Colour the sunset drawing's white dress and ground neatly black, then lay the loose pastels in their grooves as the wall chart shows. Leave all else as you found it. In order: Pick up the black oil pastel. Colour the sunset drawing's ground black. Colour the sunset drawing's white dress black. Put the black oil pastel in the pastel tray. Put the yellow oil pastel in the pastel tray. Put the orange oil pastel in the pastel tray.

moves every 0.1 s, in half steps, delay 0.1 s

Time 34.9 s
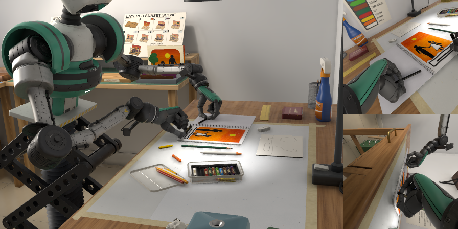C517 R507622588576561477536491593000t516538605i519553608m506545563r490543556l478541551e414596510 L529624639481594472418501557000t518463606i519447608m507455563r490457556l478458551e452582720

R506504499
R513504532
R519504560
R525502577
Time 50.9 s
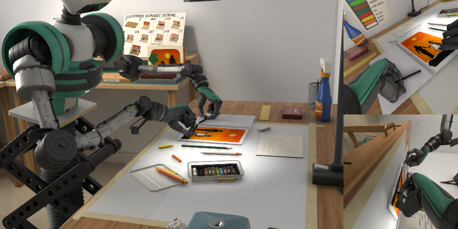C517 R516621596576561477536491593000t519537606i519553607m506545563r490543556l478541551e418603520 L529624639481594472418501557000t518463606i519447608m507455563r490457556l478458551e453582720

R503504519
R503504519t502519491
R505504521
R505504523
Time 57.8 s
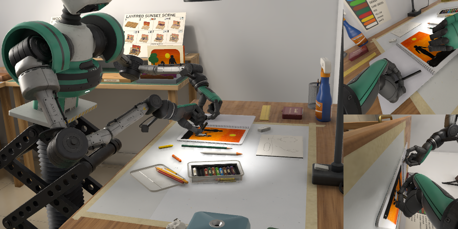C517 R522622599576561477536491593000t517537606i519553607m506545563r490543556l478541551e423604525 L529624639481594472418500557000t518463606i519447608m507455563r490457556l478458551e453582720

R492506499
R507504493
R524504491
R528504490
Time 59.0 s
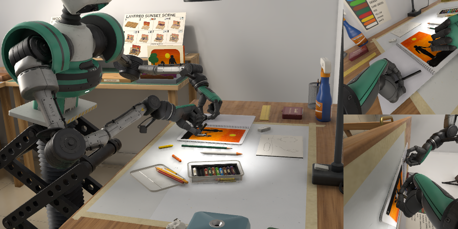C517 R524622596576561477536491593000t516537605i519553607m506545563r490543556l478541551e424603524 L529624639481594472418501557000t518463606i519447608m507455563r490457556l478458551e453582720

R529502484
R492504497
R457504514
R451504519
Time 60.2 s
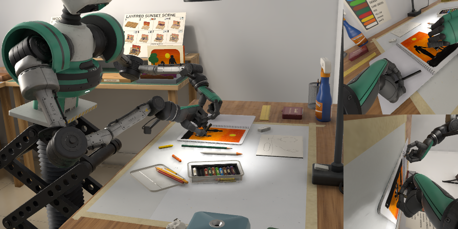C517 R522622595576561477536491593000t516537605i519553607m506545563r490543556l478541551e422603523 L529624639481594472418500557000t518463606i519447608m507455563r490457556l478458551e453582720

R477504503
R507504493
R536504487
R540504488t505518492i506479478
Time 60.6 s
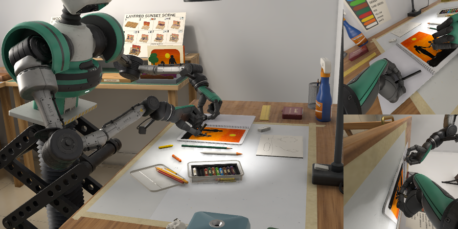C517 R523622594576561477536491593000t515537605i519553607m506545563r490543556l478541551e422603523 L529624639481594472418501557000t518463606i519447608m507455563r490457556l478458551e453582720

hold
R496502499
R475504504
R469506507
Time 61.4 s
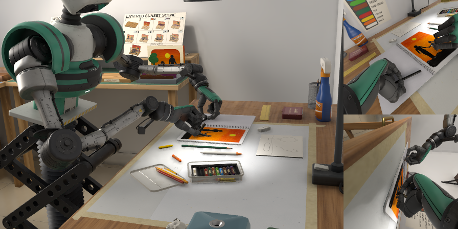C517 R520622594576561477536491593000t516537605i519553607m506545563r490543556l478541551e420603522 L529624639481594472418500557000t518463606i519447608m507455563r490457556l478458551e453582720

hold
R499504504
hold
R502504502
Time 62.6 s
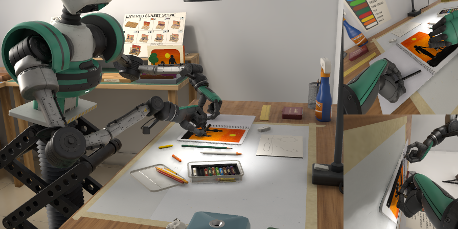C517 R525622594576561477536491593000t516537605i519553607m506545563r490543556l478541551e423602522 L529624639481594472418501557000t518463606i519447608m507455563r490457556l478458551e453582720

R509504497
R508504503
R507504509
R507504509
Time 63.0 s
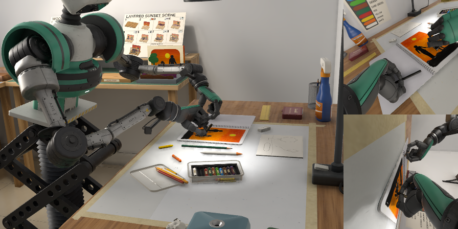C517 R526622594576561477536491593000t516537605i519553607m506545563r490543556l478541551e424602523 L529624639481594472418500557000t518463606i519447608m507455563r490457556l478458551e453582720

R509504505
R510504500
R509504493
R507504497
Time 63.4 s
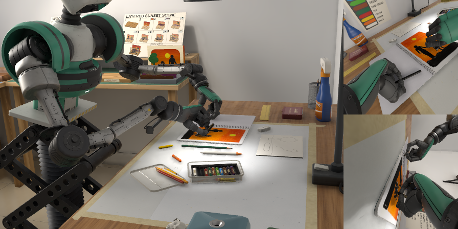C517 R528622594576561477536491593000t516537605i519553607m506545563r490543556l478541551e425602523 L529624639481594472418501557000t518463606i519447608m507455563r490457556l478458551e453582720

R501504506
R498504514
R495504518
R496504516
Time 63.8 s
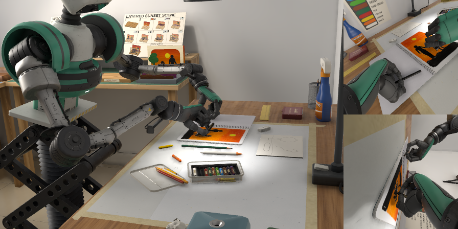C517 R528622595576561477536491593000t516537606i519553607m506545563r490543556l478541551e426602525 L529624639481594472418500557000t518463606i519447608m507455563r490457556l478458551e453582720

hold
hold
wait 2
R498504500
R494504499
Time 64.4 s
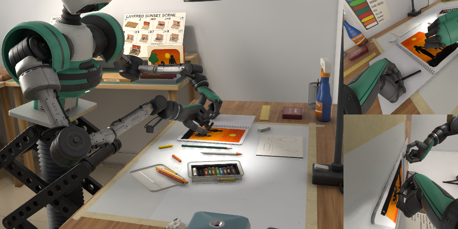C517 R527622596576561477536491593000t516537606i519553607m506545563r490543556l478541551e425602525 L529624639481594472418500557000t518463606i519447608m507455563r490457556l478458551e453582720

R491504503
R489506504
R491506507
R493504507
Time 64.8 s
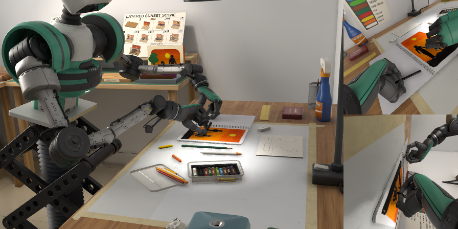C517 R526622596576561477536491593000t517537606i519553607m506545563r490543556l478541551e424603525 L529624639481594472418500557000t518463606i519447608m507455563r490457556l478458551e453582720

R493504509
R490504513
R488504512
R484504514t506519491
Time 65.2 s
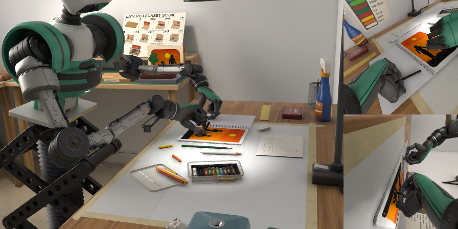C517 R525622598576561477536491593000t517537606i519553607m506545563r490543556l478541551e424604526 L529624639481594472418500557000t518463606i519447608m507455563r490457556l478458551e453582720

R481504515
R481504515
R486504512
hold
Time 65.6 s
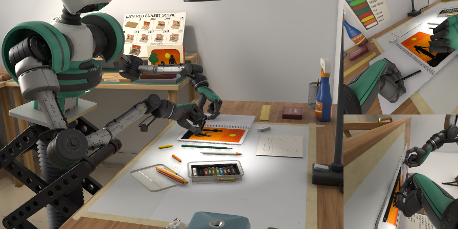C517 R522621600576561477536491593000t519537606i519553607m506545563r490543556l478541551e422605527 L529624639481594472418500557000t518463606i519447608m507455563r490457556l478458551e453582720

R498504500
R499504496
R499504494
R500504490
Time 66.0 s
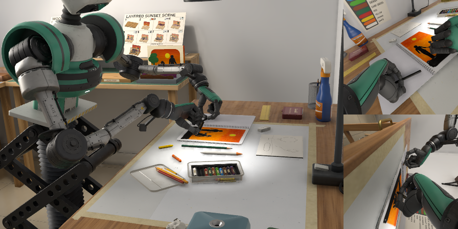C517 R521621600576561477536491593000t520537606i519553607m506545563r490543556l478541551e422605527 L529624639481594472418500557000t518463606i519447608m507455563r490457556l478458551e453582720

R499504482
R497504477t502519491i506479479
R495504481
R496504485
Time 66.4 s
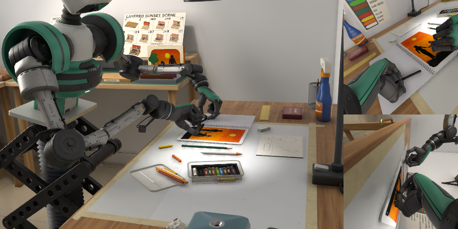C517 R521622597576561477536491593000t520537606i519553607m506545563r490543556l478541551e421604524 L529624639481594472418500557000t518463606i519447608m507455563r490457556l478458551e453582720

R498504490
R499504492
hold
hold
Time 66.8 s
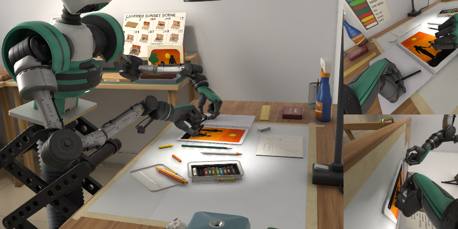C517 R520622595576561477536491593000t520537606i519553607m506545563r490543556l478541551e420603522 L529624639481594472418500557000t518463606i519447608m507455563r490457556l478458551e453582720

hold
R500496498
R498488498
R489486492
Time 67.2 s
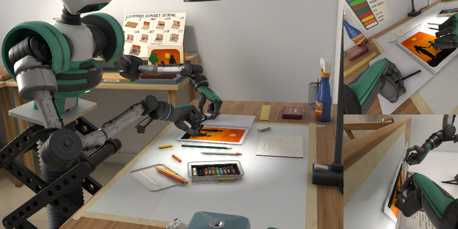C517 R520620594576561477536491593000t520537606i519553607m506545563r490543556l478541551e420603522 L529624639481594472418500557000t518463606i519447608m507455563r490457556l478458551e453582720

R474490486
R457496477
R448500472t501519491
R453502475
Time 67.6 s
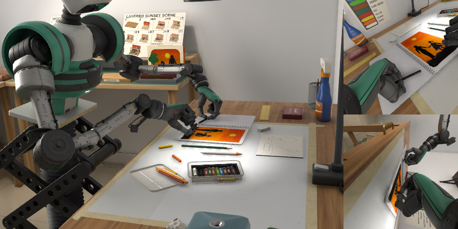C517 R512619590576561477536491593000t520537606i519553607m506545563r490543556l478541551e413602516 L529624639481594472418500557000t518463606i519447608m507455563r490457556l478458551e453582720

R465506480
R481512489
R494516497
R502512500
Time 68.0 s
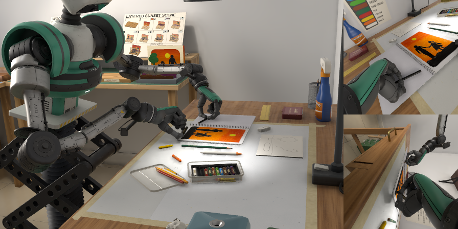C517 R507621587576561477536491593000t520537606i519553607m506545563r490543556l478541551e407601514 L529624639481594472418500557000t518463606i519447608m507455563r490457556l478458551e453582720

hold
hold
R504504499
R509504497
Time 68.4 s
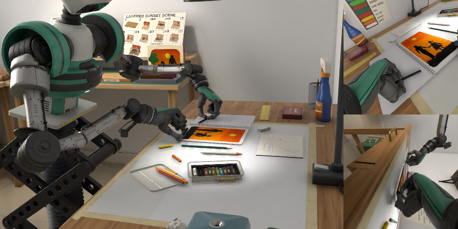C517 R507621587576561477536491593000t520537606i519553607m506545563r490543556l478541551e407601514 L529624639481594472418500557000t518463606i519447608m507455563r490457556l478458551e453582720

R513504496
R515504496
R513504496
R511504496
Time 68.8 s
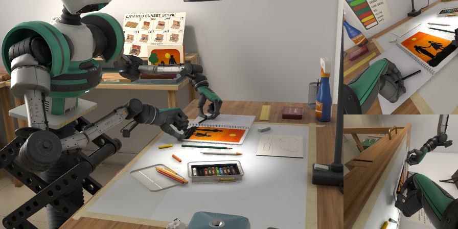C517 R509621587576561477536491593000t520537606i519553607m506545563r490543556l478541551e409601514 L529624639481594472418500557000t518463606i519447608m507455563r490457556l478458551e453582720

R513504496t500519490
R513504494
R513504494
R513504494
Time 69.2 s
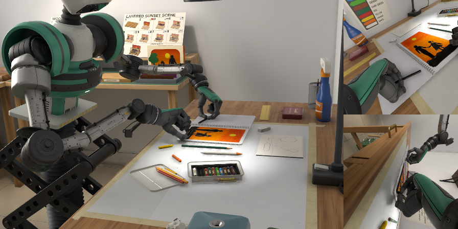C517 R511622586576561477536491593000t519537606i519553607m506545563r490543556l478541551e410601513 L529624639481594472418500557000t518463606i519447608m507455563r490457556l478458551e453582720

R511504496
hold
R504504499
hold
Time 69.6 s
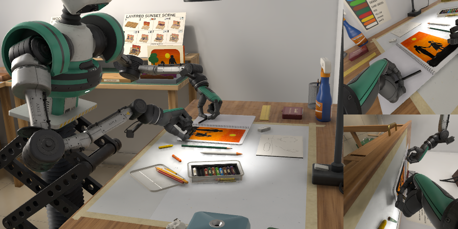C517 R512622586576561477536491593000t519537606i519553607m506545563r490543556l478541551e410600513 L529624639481594472418501557000t518463606i519447608m507455563r490457556l478458551e453582720

hold
R503504507
R503504523
R506504541
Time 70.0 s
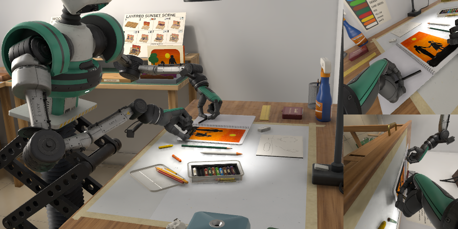C517 R512622587576561477536491593000t518537606i519553607m506545563r490543556l478541551e411601515 L529624639481594472418500557000t518463606i519447608m507455563r490457556l478458551e453582720

R516504555
R523504560
R521504562
R518504557
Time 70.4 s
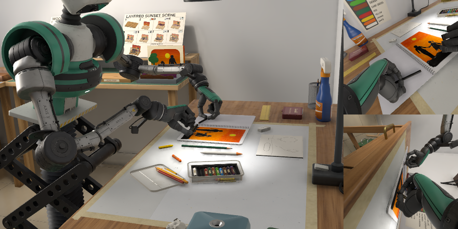C517 R516622599576561477536491593000t517537606i519553607m506545563r490543556l478541551e418606525 L529624639481594472418500557000t518463606i519447608m507455563r490457556l478458551e453582720

R517504551
R516502541
R512502530
R511504524
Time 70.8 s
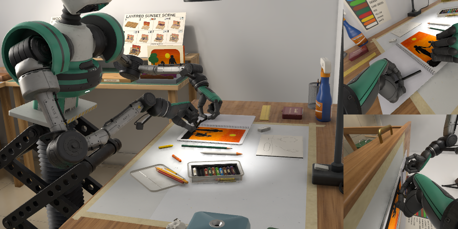C517 R518622608576561477536491593000t517537605i519553607m506545563r490543556l478541551e422607533 L529624639481594472418500557000t518463606i519447608m507455563r490457556l478458551e453582720

R508504526
R510504530
R510504530t504518492
R510502526
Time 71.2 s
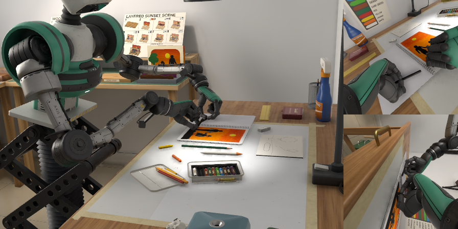C517 R520622614576561477536491593000t516537605i519553607m506545563r490543556l478541551e425608538 L529624639481594472418500557000t518463606i519447608m507455563r490457556l478458551e453582720

R511504520
R510504514
hold
hold
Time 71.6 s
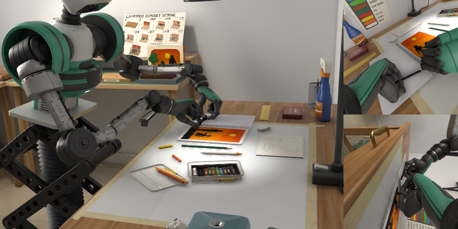C517 R522622616576561477536491593000t516537605i519553608m506545563r490543556l478541551e426608540 L529624639481594472418500557000t518463606i519447608m507455563r490457556l478458551e453582720

R502502502
hold
R504504503
R503504505
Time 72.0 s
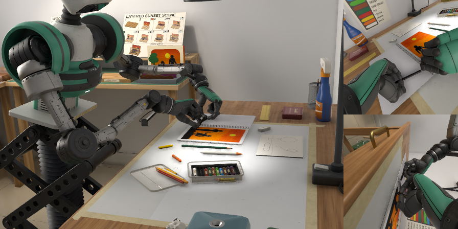C517 R522622616576561477536491593000t516537605i519553608m506545563r490543556l478541551e426608540 L529624639481594472418500557000t518463606i519447608m507455563r490457556l478458551e453582720

R505504507
R505504507
R501504506
R491504505
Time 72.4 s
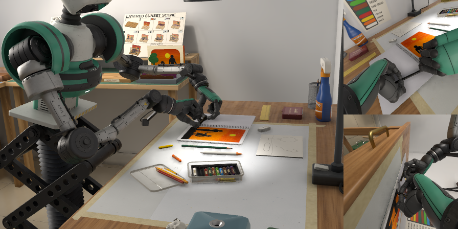C517 R522622617576561477536491593000t515537605i519553608m506545563r490543556l478541551e427608542 L529624639481594472418500557000t518463606i519447608m507455563r490457556l478458551e453582720

R483504506
R479504507 Lt501486495i504516486
R479504507
R481504505
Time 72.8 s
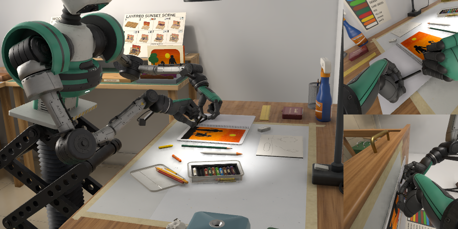C517 R518622619576561477536491593000t515537605i519553608m506545563r490543556l478541551e424609542 L529624639481594472418500557000t518463606i519447608m507455563r490457556l478458551e453582720

R487504504
R497504506
R503504507
hold
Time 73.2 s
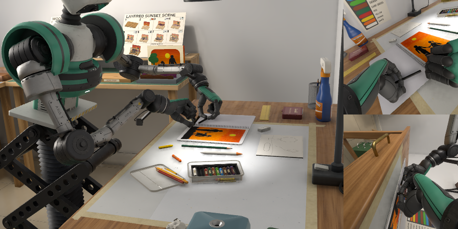C517 R517622620576561477536491593000t515537605i519553608m506545563r490543556l478541551e424610543 L529624639481594472418500557000t518463606i519447608m507455563r490457556l478458551e453582720

R502504502
hold
Rt506518492i506479478
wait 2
R502498502
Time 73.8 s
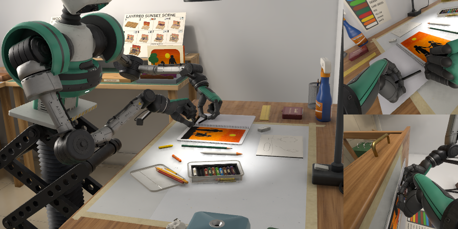C517 R517622620576561477536491593000t516537605i519553608m506545563r490543556l478541551e424609543 L529624639481594472418500557000t518463606i519447608m507455563r490457556l478458551e453582720

R502490500
R504488488
R504490472
R506494444
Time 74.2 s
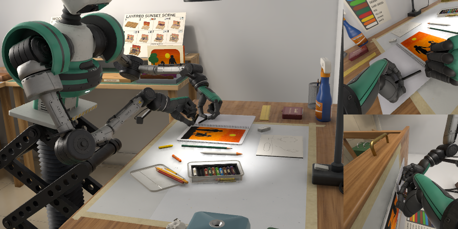C517 R517620616576561477536491593000t518537606i519553607m506545563r490543556l478541551e424609541 L529624639481594472418500557000t518463606i519447608m507455563r490457556l478458551e453582720

R510496421
R511500411
R511502413
R510504435
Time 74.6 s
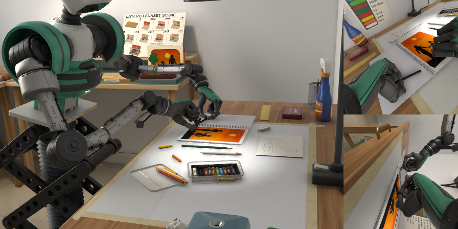C517 R519620600576561477536491593000t518537606i519553607m506545563r490543556l478541551e420605527 L529624639481594472418500557000t518463606i519447608m507455563r490457556l478458551e453582720

R506508458
R503512480
R501516494
hold
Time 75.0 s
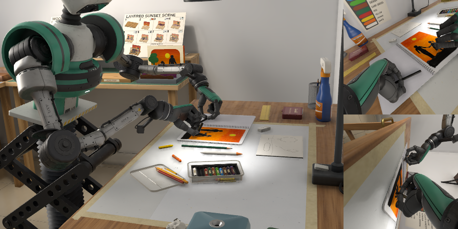C517 R520621594576561477536491593000t518537606i519553607m506545563r490543556l478541551e418604522 L529624639481594472418500557000t518463606i519447608m507455563r490457556l478458551e453582720

hold
hold
R501506506
R501506508
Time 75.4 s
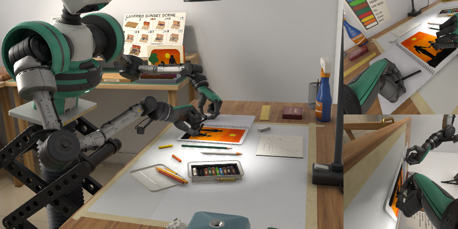C517 R520622594576561477536491593000t517537606i519553607m506545563r490543556l478541551e419604523 L529624639481594472418500557000t518463606i519447608m507455563r490457556l478458551e453582720

R501506508
R503504509
R509504507
R515504506
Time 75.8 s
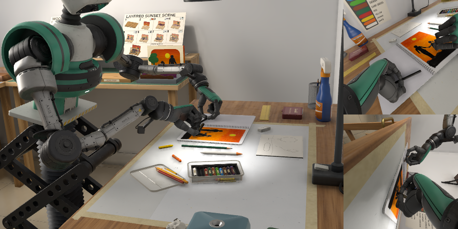C517 R520622595576561477536491593000t517537606i519553607m506545563r490543556l478541551e420604524 L529624639481594472418500557000t518463606i519447608m507455563r490457556l478458551e453582720

R521504505
R522504503
R522504501
R520504499
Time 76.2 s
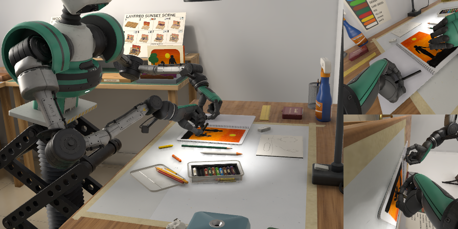C517 R525622596576561477536491593000t517537606i519553607m506545563r490543556l478541551e423604525 L529624639481594472418500557000t518463606i519447608m507455563r490457556l478458551e453582720

R517504496
R513506494
R508506499
R505504507
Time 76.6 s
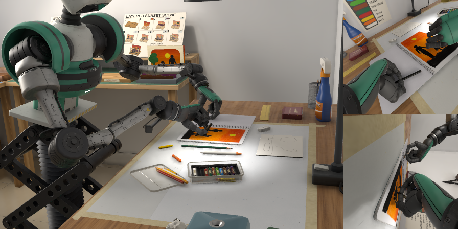C517 R527622596576561477536491593000t517537606i519553607m506545563r490543556l478541551e424603525 L529624639481594472418500557000t518463606i519447608m507455563r490457556l478458551e453582720

R505504509
R505506507
R503506507
R503504507
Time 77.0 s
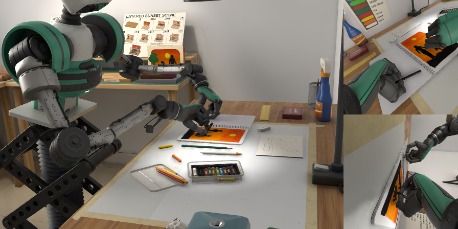C517 R527622597576561477536491593000t517537606i519553607m506545563r490543556l478541551e425603526 L529624639481594472418500557000t518463606i519447608m507455563r490457556l478458551e453582720

hold
hold
hold
R500488500
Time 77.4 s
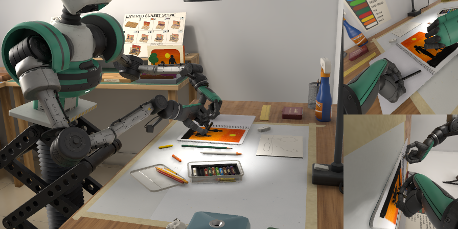C517 R527622597576561477536491593000t517537606i519553607m506545563r490543556l478541551e425604527 L529624639481594472418500557000t518463606i519447608m507455563r490457556l478458551e453582720

R497470491
R491456466
R480456442
R477458428
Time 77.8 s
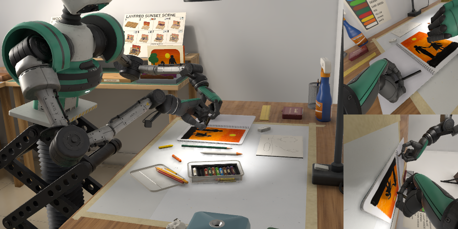C517 R525614591576561477536491593000t518537606i519553607m506545563r490543556l478541551e424600520 L529624639481594472418500557000t518463606i519447608m507455563r490457556l478458551e453582720

R477464426
R483472441
R488482460
R495490479
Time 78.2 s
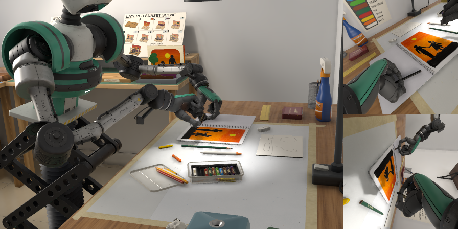C517 R520607577576561477536491593000t518537606i519553607m506545563r490543556l478541551e418595509 L529624639481594472418500557000t518463606i519447608m507455563r490457556l478458551e453582720

hold
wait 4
R502502500
hold
hold
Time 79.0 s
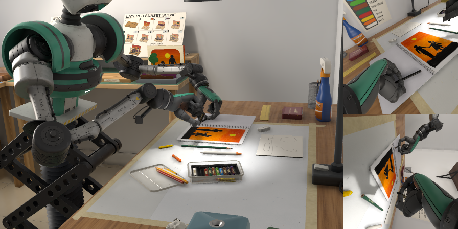C517 R521607577576561477536491593000t518537606i519553607m506545563r490543556l478541551e418594509 L529624639481594472418500557000t518463606i519447608m507455563r490457556l478458551e453582720

R502500500
hold
R502498498 L498508500
R503484492502500500500 L498500500
R505466481506502501500 L498490498
R511454457520512501500 L497476495500500500500
R516450436534520501500 L497466493t501491497i503513489
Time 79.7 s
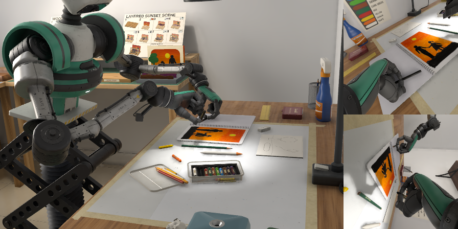C517 R522603574575562478537488592000t518537606i519553607m506545563r490543556l478541551e417592506 L529622639480594472418500557000t518463607i519447608m507455563r490457556l478458551e453582720

R518458420542526502500 L494456487500504498500t501495498i502509494m500499499
R521468414546530505500 L489446476500510498500t501494498
R524478411548534505500 L481438455499522492500
R524482409546534505500 L474436431496534485500
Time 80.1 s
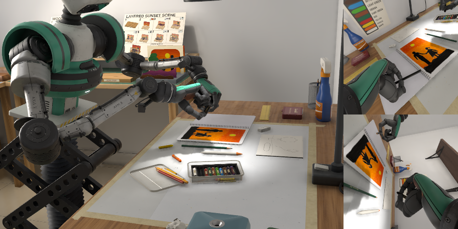C517 R525595557569570484555462574000t518537606i519553607m506545563r490543556l478541551e410591503 L527612635481594473421501561000t518463607i519447608m507454562r490457556l478458551e457579720

R525488405545534507500 L467448410495542477500
R525492403544536507500 L463468399496548475500t501493497i502509493m500500501
R525496401543538509500 L455490396502552486500t501491496i503511492
R525498399541538508500 L450510401508554501500t501489495i503512491
